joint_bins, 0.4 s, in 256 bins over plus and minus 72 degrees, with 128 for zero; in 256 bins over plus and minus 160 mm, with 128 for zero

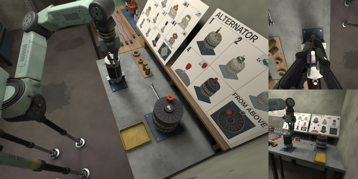R joints -73 111 66 107 61 105 -128, 625 100 211, 0 0 -100, -100 7 0, 7. Torso joints 584. Base. Camera 562 -398 679, 17 54 -82, 93 -35 -4

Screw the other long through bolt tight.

129 126 127 128 129 130 211 0 128 128 128 128
